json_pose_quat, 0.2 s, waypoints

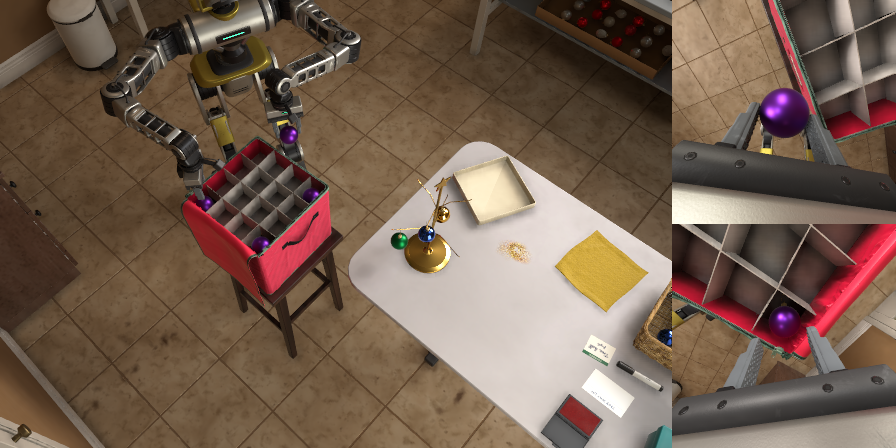R 535 -278 994, 0 0 -100, 94 -33 0, 55. L 459 39 1004, 10 0 -99, -20 -98 -2, 59. Base. Camera 1657 -279 2569, -46 18 -87, 41 91 -3
{"right": {"position": [0.535, -0.278, 0.994], "rotation": [0.001, 0.816, 0.578, 0.000], "gripper": 0.055}, "left": {"position": [0.459, 0.039, 1.004], "rotation": [0.007, -0.994, 0.099, -0.050], "gripper": 0.059}, "base": [0.000, 0.000, 0.000]}

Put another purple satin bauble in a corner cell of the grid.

{"left": {"position": [0.449, -0.011, 1.016], "rotation": [0.003, -0.991, 0.134, -0.026], "gripper": 0.056}}
